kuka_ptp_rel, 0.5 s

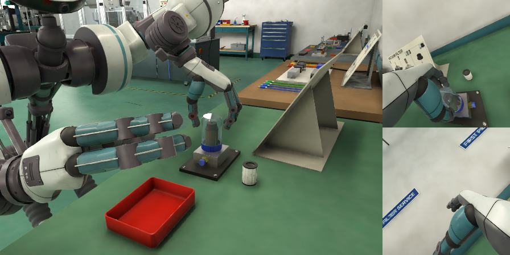R joints 63 44 -19 125 21 -21 107, 755 -132 252, 41 91 5, 83 -39 40, 119, tips 21 -13 152, 30 130 154, 6 130 155. L joints -4 130 52 140 80 -88 121, 567 218 124, -2 0 -100, -78 -63 1, 62, tips 21 -16 153, 34 -98 154, 9 -99 154. Torso joints 280. Camera 1020 -345 393, -64 68 -37, 73 68 -2

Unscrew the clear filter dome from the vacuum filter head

L: PTP_REL {A1 2.52, A2 -16.38, A3 -2.87, A4 -0.35, A5 -1.42, A6 24.49, A7 -54.82}
L: GRIP(61.7)
